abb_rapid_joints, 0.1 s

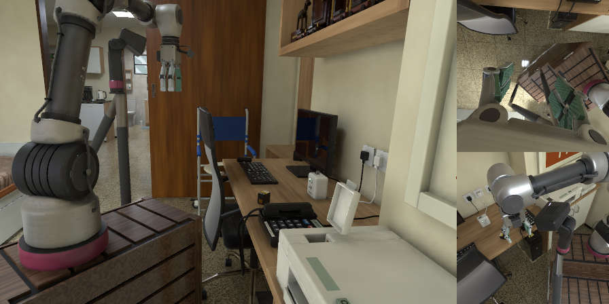R joints -119 14 79 0 87 86, 74 406 468, 0 0 -100, 53 -85 0, 78. Camera 927 -329 471, -60 77 -22, 78 62 2
MoveAbsJ [-118.6,13.6,79.0,0.2,87.5,86.5], vmax, fine, tool0;
g_MoveTo 77.9;

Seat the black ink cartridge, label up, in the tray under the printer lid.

MoveAbsJ [-114.0,15.2,79.8,-0.3,85.2,61.0], vmax, fine, tool0;
